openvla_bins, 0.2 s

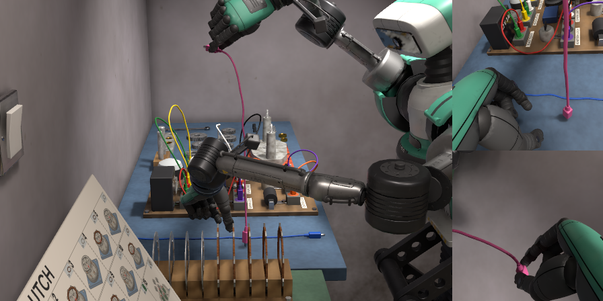R -18 -207 1298, -59 49 64, -62 23 -75, 1, tips 15 35 124, 16 58 125, 6 44 65, -10 42 58, -22 41 53. L -7 145 1323, 34 83 45, 50 24 -83, 17, tips 15 -25 124, 15 -69 125, 6 -44 74, -10 -40 66, -22 -39 60. Base. Camera 591, -2 -96 -29

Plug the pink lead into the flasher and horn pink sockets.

129 130 128 128 128 128 0 128 128 128 128 128 128 128 128 128 128 128 128 128 128 128 128 128 128 128 128 128 45 128 128 128 128 128 128 128 128 128 128 128 128 128 128 128 128 128 128
